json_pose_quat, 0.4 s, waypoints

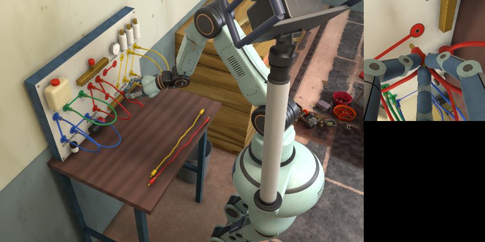R 600 -27 974, 83 35 -43, -56 50 -66, 5, tips 0 -13 145, 9 4 145, -7 4 145. Base. Camera -132 911 1948, 32 -64 -70, -89 -45 1
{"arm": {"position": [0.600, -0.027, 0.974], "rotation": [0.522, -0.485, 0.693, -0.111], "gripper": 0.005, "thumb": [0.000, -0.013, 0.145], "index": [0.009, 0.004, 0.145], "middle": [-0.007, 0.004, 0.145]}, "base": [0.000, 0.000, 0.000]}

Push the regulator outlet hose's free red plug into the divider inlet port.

{"arm": {"position": [0.633, -0.005, 0.942], "rotation": [0.524, -0.476, 0.700, -0.093], "gripper": 0.000, "thumb": [0.000, -0.011, 0.145], "index": [-0.003, -0.001, 0.138], "middle": [0.009, 0.003, 0.136]}}
